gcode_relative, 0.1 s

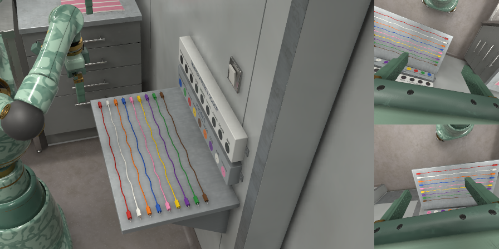R 292 -285 460, 0 0 -100, 0 100 0, 110. L 409 35 538, 0 0 -100, 0 100 0, 110. Base. Camera 133 -1308 1269, 33 65 -69, 91 -41 5

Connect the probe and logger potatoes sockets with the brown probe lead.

T1 G91 G1 X0.1 Y-0.3 Z-0.1
T2 G91 G1 X0.1 Y-0.4 Z0.0
M100 (base) 8.5 -15.1 -0.9
